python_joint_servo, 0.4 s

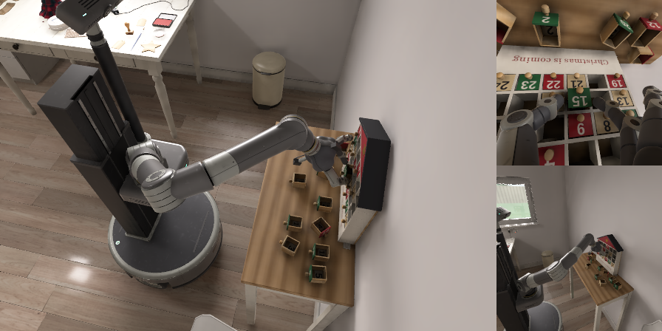R joints 52 56 98 88 -96 68 -68, 789 52 172, 68 19 -71, -13 98 13, 53, tips 0 -40 176, 30 114 166, 0 36 178, -30 114 165. Torso joints 464. Base. Camera 627 -616 1050, -14 56 -81, 97 24 -1
arm.servo_j([0.907, 0.982, 1.718, 1.530, -1.675, 1.192, -1.189])
arm.gripper.move(0.053)
arm.move_thumb(0.000, -0.040, 0.176)
arm.move_index(0.030, 0.114, 0.166)
arm.move_middle(0.000, 0.036, 0.178)
arm.move_ring(-0.030, 0.114, 0.165)
torso.move(0.464)
base.move(0.000, 0.000, 0.000)

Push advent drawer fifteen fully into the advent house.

arm.servo_j([0.897, 0.932, 1.718, 1.525, -1.631, 1.293, -1.377])
arm.gripper.move(0.052)
arm.move_thumb(0.000, -0.039, 0.176)
arm.move_index(0.030, 0.123, 0.158)
arm.move_ring(-0.030, 0.123, 0.158)
